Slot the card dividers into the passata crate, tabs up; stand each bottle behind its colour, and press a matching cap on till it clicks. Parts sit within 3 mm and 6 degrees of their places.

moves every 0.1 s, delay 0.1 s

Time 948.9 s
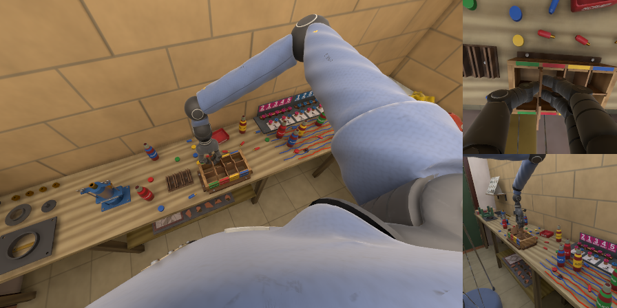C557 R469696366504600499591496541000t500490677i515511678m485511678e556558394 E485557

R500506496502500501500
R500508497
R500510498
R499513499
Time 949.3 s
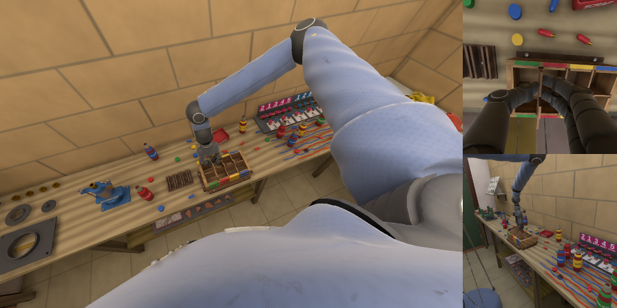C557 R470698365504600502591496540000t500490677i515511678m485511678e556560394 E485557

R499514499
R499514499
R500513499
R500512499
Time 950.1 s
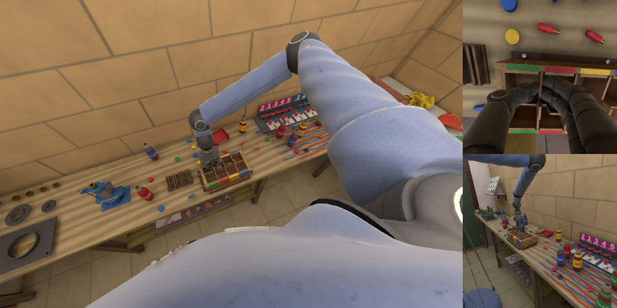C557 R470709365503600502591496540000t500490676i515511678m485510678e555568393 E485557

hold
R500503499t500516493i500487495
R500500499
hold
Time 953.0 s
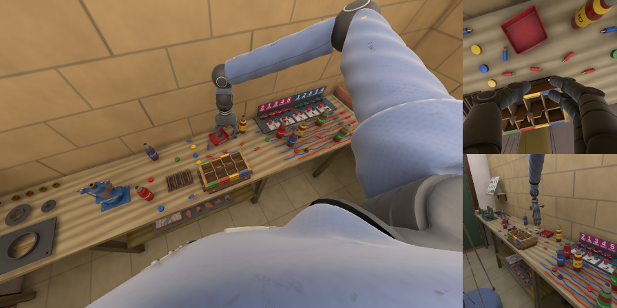C557 R491684404502600499600498508035t500470677i515528678m485528678e584549391 E485557

R525491544501511501500
R526491544500511500500
R526490545500510500500
R526494544501509500500
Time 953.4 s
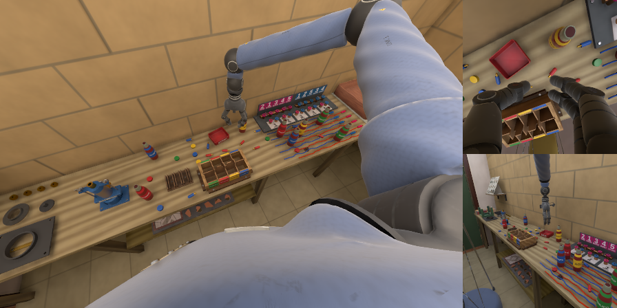C557 R502679424501600499600499492035t500470677i515528678m485528678e591544389 E485557

R524495542501508500500
R520496535501506500500
R516497528501505500500e498500501
R511498519
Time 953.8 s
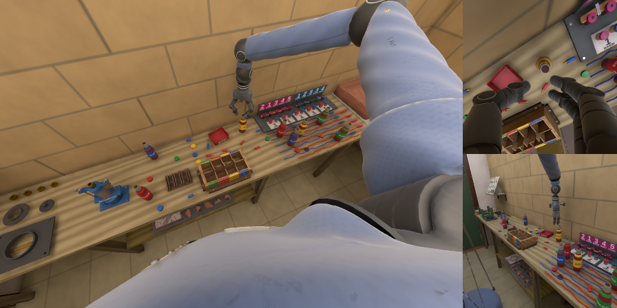C557 R512678441501600499598499481035t500470677i515528678m485528678e594544388 E485557

R506497511
hold
R500498500501501500500
hold
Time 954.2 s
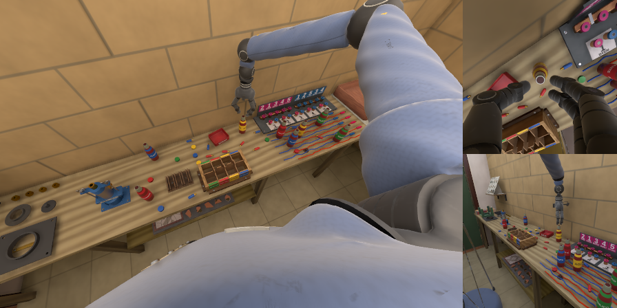C557 R514679446501600499598499480035t500470677i515528678m485528678e594546388 E485557

hold
R499498499
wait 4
R500502498
R499507499
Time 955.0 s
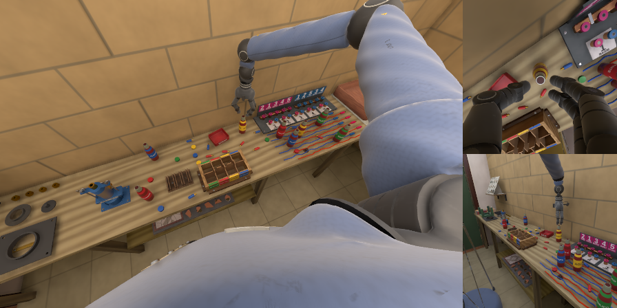C557 R514680446500600500598500479035t500470677i515528678m485528678e594546388 E485557

R499514499
R499518499
R499518499
R499514499
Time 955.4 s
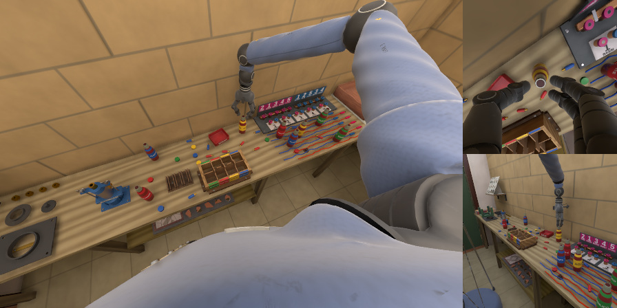C557 R514686446501600499598499479035t500470677i515528678m485528678e593549388 E485557

R500510499
R500507498
R500503498
hold
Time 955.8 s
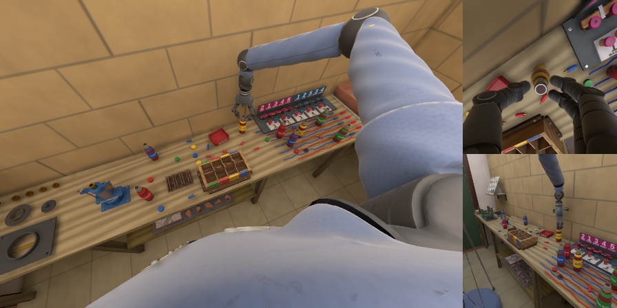C557 R514691446500600499598499479035t500470677i515528678m485528678e592553388 E485557

hold
hold
Rt500505500i500494500m500494500
hold
Rt500505500i500494500m500494500
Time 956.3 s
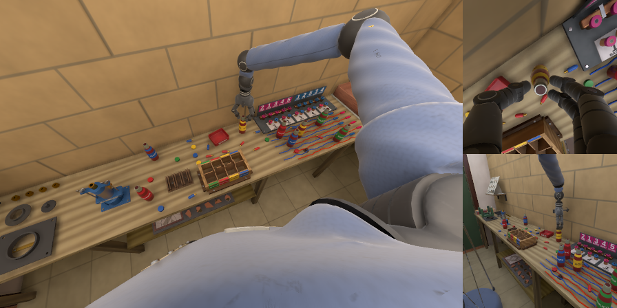C557 R514691446500600500598500479031t500473677i515526678m485526678e592553388 E485557

Rt500505500i500494500m500494500
Rt500505500i500494500m500494500
Rt500505500i500494500m500494500
Rt500500499i500498500m500494500
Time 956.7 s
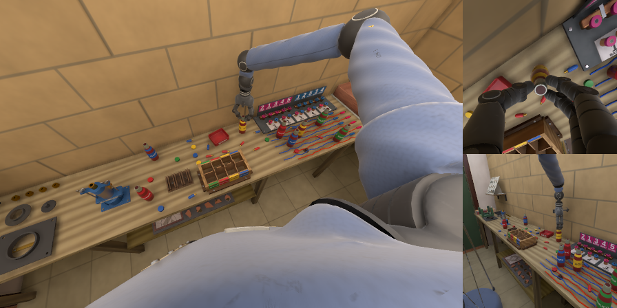C557 R514691446500600500598500479019t500478677i515519679m485518678e592553388 E485557

Rt500500499i500499499m500494499
Rt500505498i500496498m500497498
Rt500511497i500492498m500496498
Rt500513496i500492497m500495497
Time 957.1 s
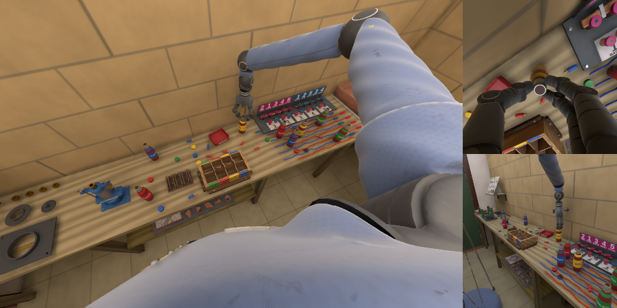C557 R514691446500600500598500479017t500477677i515518678m485515678e592553388 E485557

Rm500494497
Ri500491497m500493497
hold
Rt500511496
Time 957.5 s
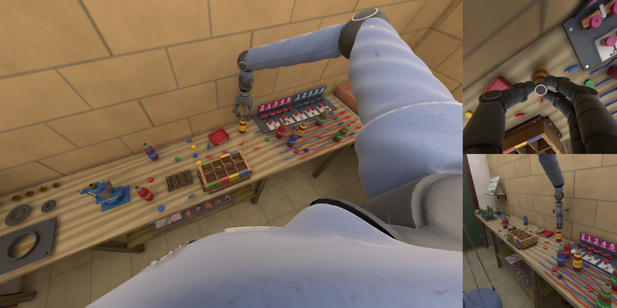C557 R514692446500600500598500479015t500479676i515518678m485516678e592553388 E485557

hold
Rm500492497
Rt500512496i500490497
hold
R499498499
Ri500489496m500491497
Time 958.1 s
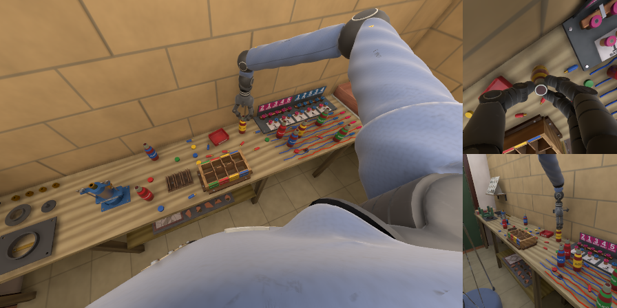C557 R514691446500600500598500479015t500480676i515518678m485516678e592553388 E485557

Rt500512495
Rt500513495
hold
R499497498t500515494i500487495m500489496
R499492498t500518493i500484494m500486495
R499485499t500519492
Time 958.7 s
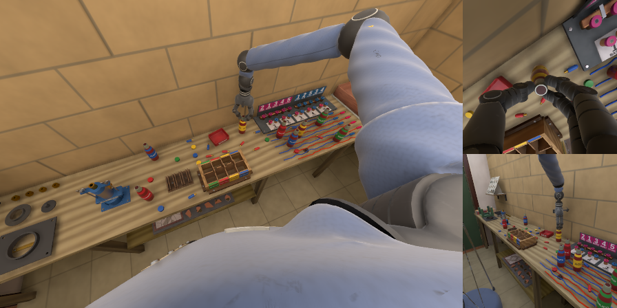C557 R514691446500600500598499479015t500480676i515518678m485516678e591553388 E485557

R499473499
R499463496t500519492m500486494
R496460487
R493465475
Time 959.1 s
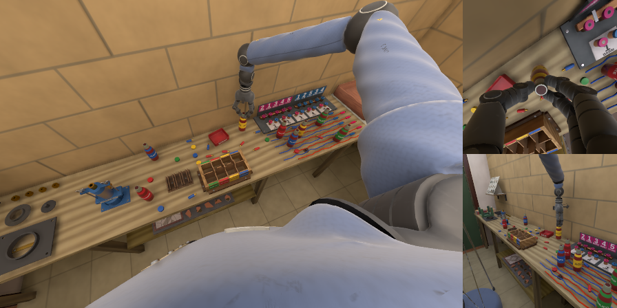C557 R514682445500600500598500479014t500480676i515517678m485515678e594548387 E485557

R491474462e509486496
R489482453499500499500
R487486449
R487487449
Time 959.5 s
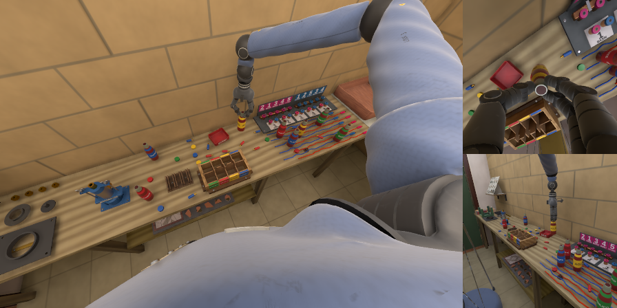C557 R512671434500600501598500479014t500480676i515517678m485515678e599540385 E485557

R487487448
R487487448499499499500
R487487448e500495500
R487488448e497495501
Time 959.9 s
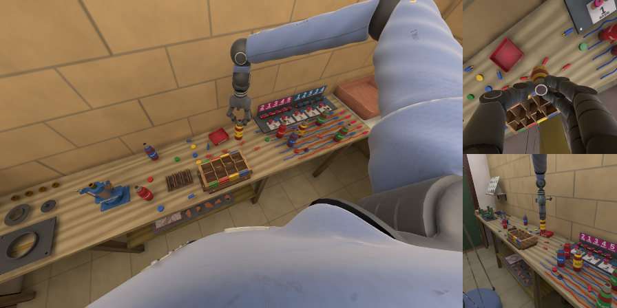C557 R506666410501600500598499479014t500480676i515517678m485515678e602539384 E485557

R487488448e496496501
R487488447e495498501
R487489448e489488502
R487488449e482478504
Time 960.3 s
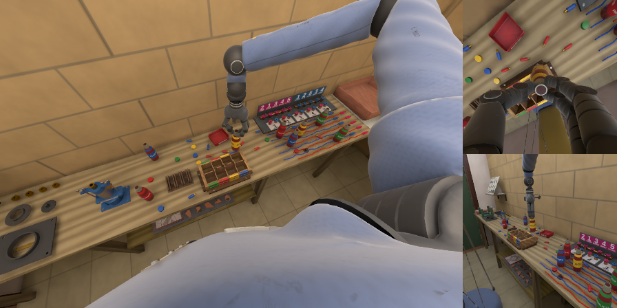C557 R502662388502600500598498480014t500480676i515517678m485515678e601536385 E485557

R487489450499500499500e481484505
R488492452e483495505
R491503461e488506505
R494509474e490510504
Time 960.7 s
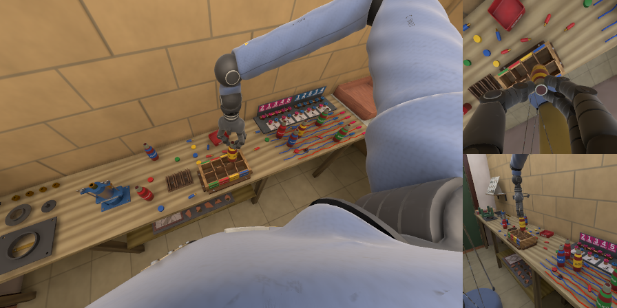C557 R498659367503600500598498480014t500480676i515517678m485515678e592531388 E485557

R497513486e496511503
R498509494499500500500
R499504498
R499500498
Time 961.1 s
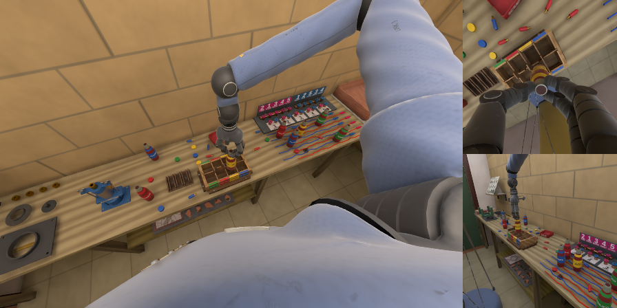C557 R496664360503600499598497480014t500480676i515517678m485515678e588535389 E485557

hold
hold
hold
hold
